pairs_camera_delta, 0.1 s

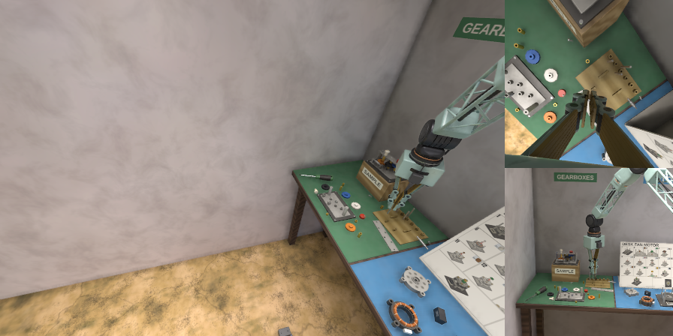R 608 155 845, 1 78 63, 83 34 -44, 4. Camera 1598, 0 -77 -63

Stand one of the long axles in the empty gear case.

position x=-50 y=-14 z=+11 rotation rx=+0.1 ry=-0.6 rz=+0.6 grip=-4
